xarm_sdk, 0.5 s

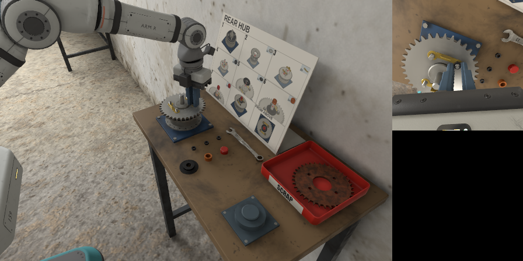R 736 109 96, -1 0 -100, 55 -84 0, 12. Base. Camera 498 -594 605, 25 72 -65, 93 -36 -4
arm.set_servo_cartesian([736.1, 108.6, 95.9, -179.7, 0.4, 33.3])
arm.set_gripper_position(95)
base.move(0.0, 0.0, 0.0)

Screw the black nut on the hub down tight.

arm.set_servo_cartesian([737.3, 107.8, 96.4, -179.7, 0.0, 51.7])
arm.set_gripper_position(211)
base.move(-0.1, 0.0, 0.0)
